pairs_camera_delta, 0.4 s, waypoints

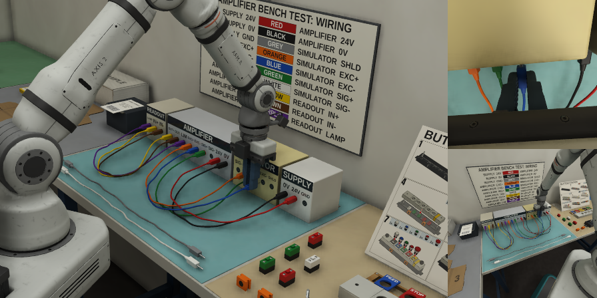R 65 82 1433, -4 92 39, 66 32 -68, 11. Base. Camera 700, 4 -92 -40

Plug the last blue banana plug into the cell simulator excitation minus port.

position x=+2 y=+1 z=+2 rotation rx=+0.1 ry=+0.1 rz=-0.1 grip=-11
